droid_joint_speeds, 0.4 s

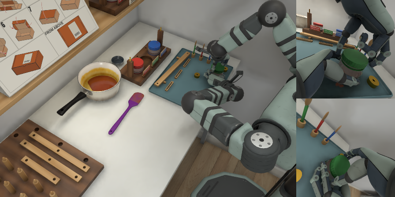R joints 138 -7 21 108 56 -35 84, 447 -238 71, -2 -2 -100, -8 -100 2, 72, tips 12 -4 104, 20 81 106, 5 81 105, -9 35 49. L joints 78 -9 66 95 6 79 8, 450 -233 27, 40 -82 -40, -90 -44 -1, 62, tips 12 0 105, 19 -77 108, 5 -72 105, -9 -37 47. Torso joints 697. Base. Camera 61 754 971, 42 -50 -76, -74 -67 3

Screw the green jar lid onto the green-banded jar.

[0.38, 0.27, -0.13, 0.87, -0.58, 1.57, -1.30, 0.12, 0.000, 0.006, 0.000, 0.000, 0.000, 0.000, 0.000, -0.002, 0.000, 0.000, 0.000, 0.006, 0.00, 0.00, 0.00, -0.01, 0.00, -0.01, 0.00, 0.41, 0.000, 0.000, 0.000, 0.000, 0.000, 0.000, 0.000, 0.000, 0.000, 0.000, 0.000, 0.000, 0.000, 0.000, 0.000, 0.000]
